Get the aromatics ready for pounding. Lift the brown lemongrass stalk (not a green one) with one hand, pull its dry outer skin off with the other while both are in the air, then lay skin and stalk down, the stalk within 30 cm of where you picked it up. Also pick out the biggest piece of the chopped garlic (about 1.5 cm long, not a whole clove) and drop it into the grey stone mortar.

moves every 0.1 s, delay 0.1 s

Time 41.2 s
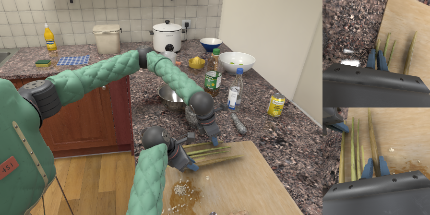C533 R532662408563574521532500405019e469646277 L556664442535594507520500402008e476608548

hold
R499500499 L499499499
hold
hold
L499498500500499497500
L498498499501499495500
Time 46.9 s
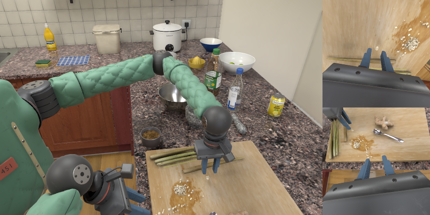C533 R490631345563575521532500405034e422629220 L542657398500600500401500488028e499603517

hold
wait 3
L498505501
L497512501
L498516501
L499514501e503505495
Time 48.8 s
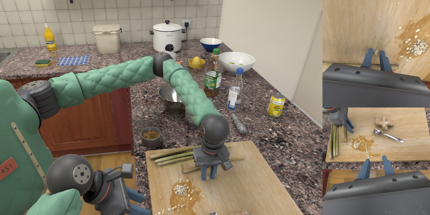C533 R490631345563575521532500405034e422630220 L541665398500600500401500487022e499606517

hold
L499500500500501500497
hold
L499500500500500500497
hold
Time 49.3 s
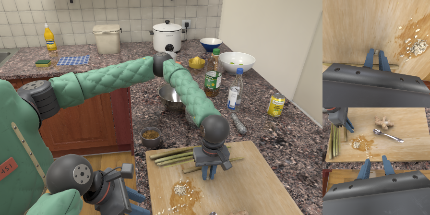C533 R490631345563575521532500405034e422630220 L542665398500600500401500488014e499606517

L499500500500500500497
hold
L499500500500500500497
hold
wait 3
L499495501
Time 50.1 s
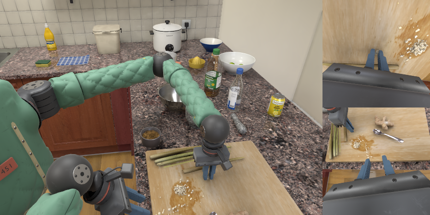C533 R490631345563575521532500405034e422630220 L542665398500600500401500488011e499606517

L498490502
L498484506500497499500
L499480510499494498500
L499478517498490498500
L499477523497486497500
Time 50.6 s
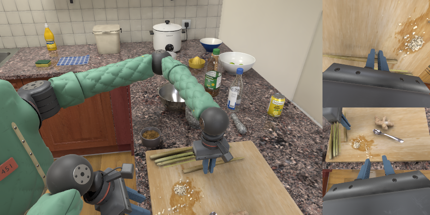C533 R490631345563575521532500405034e422630220 L541658403502600499402502479011e496603522

L499477529497483496500
L499476533497483496500
L500476536497483496500e480496528
L499477538497482496500e478496529
L499481540497482496500e476499530
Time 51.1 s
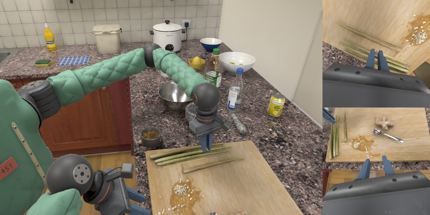C533 R490631345563575521532500405034e422630220 L541647418510599495412506453011e487601535

L499485542497483496500e475502529
L499490542497483496500e475504527
L499493543497482496500e473506528
L499496544497482496500e472507527
L499497543497483496500
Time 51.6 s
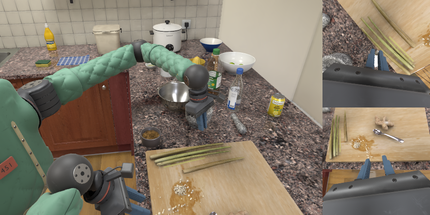C533 R490631345563575521532500405034e422629220 L541642442519598494433508426011e471602553

L499498543498483496500
L499498544498483496500
L499498544497483496500
L498498543497483496500
L498498543497482495500
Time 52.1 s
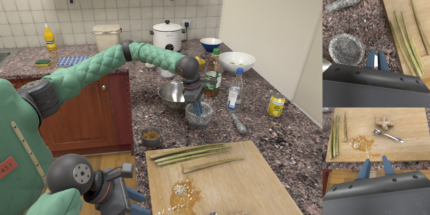C533 R490631345563575521532500405034e421630220 L541641468529596496463507407011e449607569

L499499544497482495500
L501504541497483496500
L503511538498483496500
L506518528498483496500
L508523518497483496500
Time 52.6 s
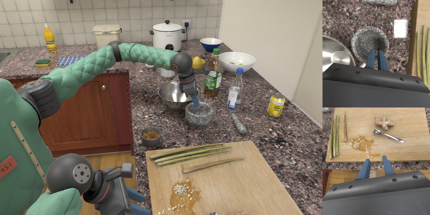C533 R490631345563575521532500405034e421630220 L542645488536593501493504400011e436611576

L508522509497485496500
L507520504498487497500
L504515500499492498500
L502511499
L501505500
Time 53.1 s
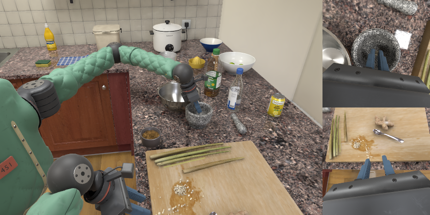C533 R490631345563575521532500405034e421630220 L546656491540591506515500401011e434613577

hold
hold
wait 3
L498497498
hold
hold
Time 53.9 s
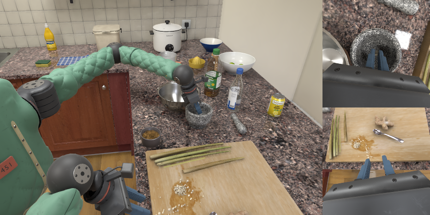C533 R490631345563575521532500405034e421630220 L546657491540591506515500401011e434613577

L499498499
hold
L499498499500500500518
hold
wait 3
L497493499
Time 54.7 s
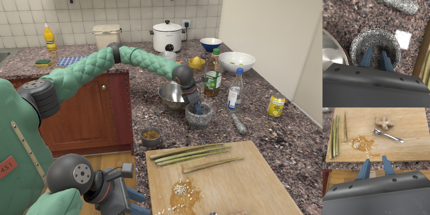C533 R490631345563575521532500405034e421630220 L546657491540591506515500401029e435613577

L494486499
L492479499
L489473498
L486468497e500493499
L482466496
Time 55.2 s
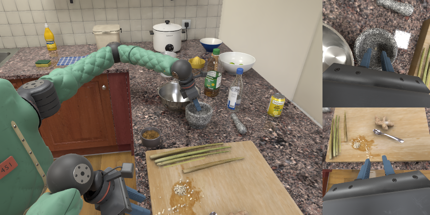C533 R490631345563575521532500405034e421630220 L544649491540591506515500401029e433612577

L480465497
L480469497
L482473497
L484479497
L487484498
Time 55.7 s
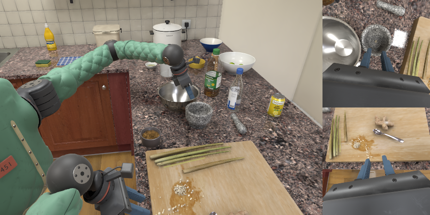C533 R490631345563575521532500405034e421629220 L534633489540591506515500401029e430610579

L490487498
L494492499
hold
L499498499
hold
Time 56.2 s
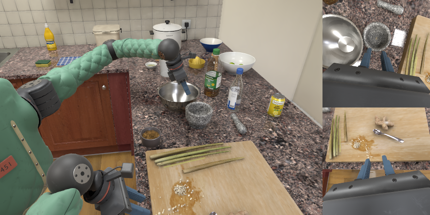C533 R490631345563575521532500405034e421629220 L530628489540591506515500401029e429610579

hold
hold
hold
hold
hold
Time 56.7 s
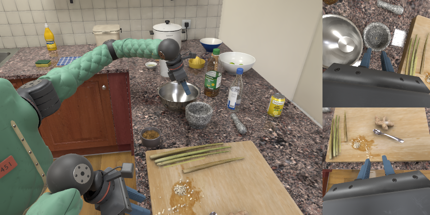C533 R490631345563575521532500405034e421629220 L530628489540591506515500401029e429610579

hold
hold
hold
hold
hold
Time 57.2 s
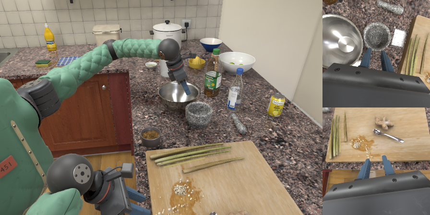C533 R490631345563575521532500405034e421629220 L530628489540591506515500401029e429610579

done
